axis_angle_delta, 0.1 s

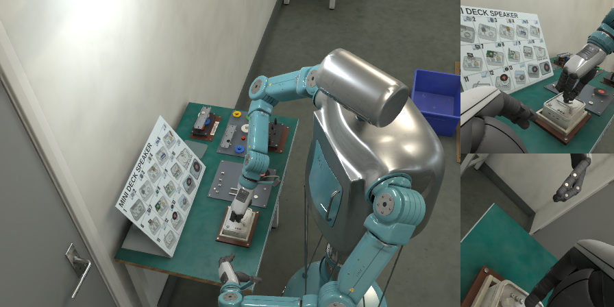R 357 -135 887, 11 -10 -99, 70 71 0, 0, tips 15 36 124, 17 55 125, 7 44 74. L 398 85 938, -64 -37 -67, -50 86 0, 96, tips 15 12 123, 21 -106 124, 4 -106 125. Base. Camera 556 856 2367, -12 -65 -75, -97 25 -6

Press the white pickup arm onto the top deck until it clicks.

right position: -0.7 0.9 0.2; rotation: 0.62 0.58 -0.53 7.6; thumb: 0.0 0.4 0.0; index: 0.0 -0.3 0.0; middle: 0.0 0.0 0.0
left position: 0.0 0.0 0.0
base: 0.0 0.0 0.0
